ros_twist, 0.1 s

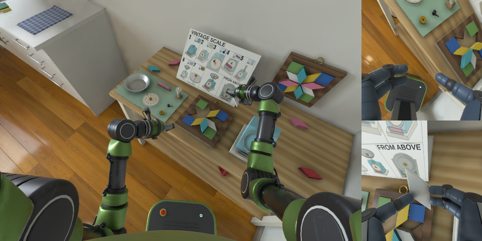R 675 -248 923, 46 -2 -89, -32 -94 -15, 27, tips 0 -23 129, 12 21 131, -12 21 131. L 442 123 941, 37 -10 -92, 25 -95 20, 48, tips 0 33 130, 12 -32 131, -12 -32 131. Base. Camera 101 5 1621, 51 4 -86, 7 -100 0

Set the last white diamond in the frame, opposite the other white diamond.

right_twist: {linear: {x: -0.031, y: 0.235, z: -0.050}, angular: {x: -0.18, y: 0.39, z: 0.73}}
right_gripper: {position: 0.012}
right_thumb: {thumb_x: 0.000, thumb_y: 0.000, thumb_z: 0.000}
right_index: {index_x: 0.000, index_y: 0.000, index_z: 0.000}
right_middle: {middle_x: 0.000, middle_y: 0.000, middle_z: 0.000}
left_twist: {linear: {x: 0.000, y: 0.000, z: 0.000}, angular: {x: 0.00, y: 0.00, z: 0.00}}
left_gripper: {position: 0.048}
left_thumb: {thumb_x: 0.000, thumb_y: 0.000, thumb_z: 0.000}
left_index: {index_x: 0.000, index_y: 0.000, index_z: 0.000}
left_middle: {middle_x: 0.000, middle_y: 0.000, middle_z: 0.000}
cmd_vel: {linear: {x: 0.000, y: 0.000}, angular: {z: 0.00}}
